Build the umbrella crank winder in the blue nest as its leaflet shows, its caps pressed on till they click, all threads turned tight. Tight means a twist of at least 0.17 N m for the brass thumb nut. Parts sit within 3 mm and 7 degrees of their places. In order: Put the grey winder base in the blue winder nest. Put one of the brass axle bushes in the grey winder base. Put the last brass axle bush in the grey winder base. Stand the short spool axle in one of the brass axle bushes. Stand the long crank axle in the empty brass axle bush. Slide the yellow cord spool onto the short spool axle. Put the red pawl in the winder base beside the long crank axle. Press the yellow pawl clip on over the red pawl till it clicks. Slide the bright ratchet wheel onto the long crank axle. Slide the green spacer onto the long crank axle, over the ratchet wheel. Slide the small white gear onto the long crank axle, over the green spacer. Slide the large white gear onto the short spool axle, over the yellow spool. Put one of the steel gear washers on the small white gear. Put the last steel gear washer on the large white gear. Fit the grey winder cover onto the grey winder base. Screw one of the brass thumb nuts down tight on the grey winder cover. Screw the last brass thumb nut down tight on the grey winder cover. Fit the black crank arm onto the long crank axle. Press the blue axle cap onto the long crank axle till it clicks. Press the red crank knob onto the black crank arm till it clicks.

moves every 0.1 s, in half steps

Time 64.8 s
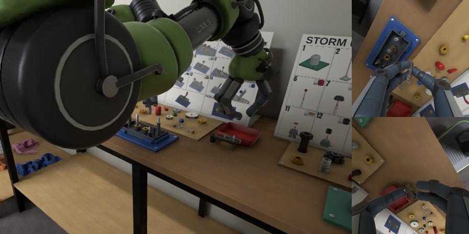C522 R538547377500600500406500465021t500480629i512518630m488519630e475510300 L484554416500600501506499600000t500509645i512491647m488496645e402509373

L511500401
L508498429
L503498462
hold
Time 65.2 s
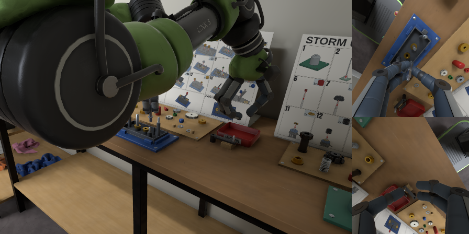C522 R538547377500600500406500465021t500480629i512518630m488519630e475510300 L485554404500600501506499600000t500509645i512491647m488496645e400510371

hold
hold
hold
L491506495493500503500
L485510491487500506500
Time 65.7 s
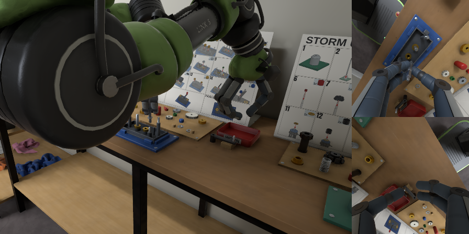C522 R538547377500600500406500465021t500480629i512518630m488519630e475510300 L485555404499600498506502600000t500509645i512491647m488496645e400510371

L483514490486500508500
L486512493
L492510497495500502500
L495510498
